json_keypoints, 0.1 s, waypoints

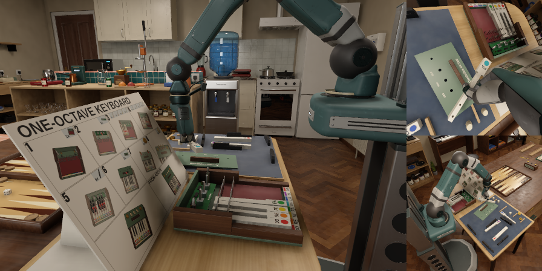R 540 115 95, 36 -48 -80, -47 64 -60, 0, tips 46 58 112, 21 47 122, 6 40 64. Base. Camera 176 827 341, 36 -89 -28, -93 -38 -1
{"arm": {"points": [496.7, 173.1, 190.6, 544.5, 108.6, 100.8, 535.0, 121.4, 88.8], "thumb": [45.6, 57.7, 111.9], "index": [20.9, 47.1, 121.6], "middle": [5.6, 40.0, 63.8]}, "base": [0.0, 0.0, 0.000]}

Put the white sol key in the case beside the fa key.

{"arm": {"points": [410.2, 215.9, 190.4, 473.6, 166.7, 100.6, 461.0, 176.5, 88.6], "thumb": [42.8, 57.0, 113.1], "index": [20.6, 47.4, 121.4], "middle": [5.5, 40.0, 64.4]}, "base": [0.1, 0.0, 0.000]}
